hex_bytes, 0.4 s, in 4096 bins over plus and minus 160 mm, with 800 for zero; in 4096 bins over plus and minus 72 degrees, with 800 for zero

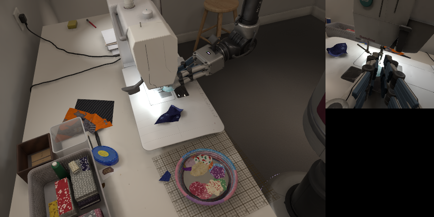R -1 471 589, -88 17 -44, -45 0 89, 12. Camera 582, -6 71 70, 100 8 0

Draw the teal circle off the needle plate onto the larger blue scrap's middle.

7D97FD7567FE7FC800F4B
